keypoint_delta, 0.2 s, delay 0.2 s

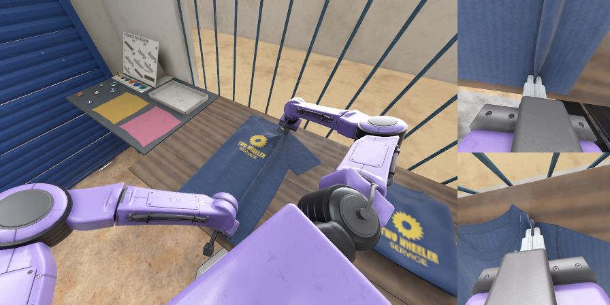R 328 620 635, 17 96 25, 82 0 -57, 4. L -19 623 132, 0 100 0, 82 0 -58, 4. Base. Head -35 52. Camera 638, 0 79 62, 100 0 0

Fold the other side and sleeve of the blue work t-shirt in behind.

R497494505504502495496501500 L495493503496501502504501497 B500500500
